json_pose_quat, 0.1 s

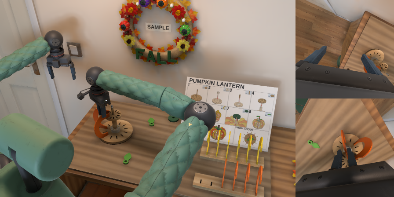R 593 272 171, 0 0 -100, 25 97 0, 17. L 640 574 265, 0 0 -100, 42 -91 0, 110. Camera -173 -580 1022, 66 49 -57, 57 -82 -5
{"right": {"position": [0.593, 0.272, 0.171], "rotation": [0.000, 0.126, 0.992, -0.002], "gripper": 0.017}, "left": {"position": [0.640, 0.574, 0.265], "rotation": [0.002, 0.976, 0.218, 0.001], "gripper": 0.110}}

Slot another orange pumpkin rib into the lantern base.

{"right": {"position": [0.594, 0.233, 0.200], "rotation": [0.000, 0.225, 0.974, -0.003]}, "left": {"position": [0.639, 0.574, 0.265]}}
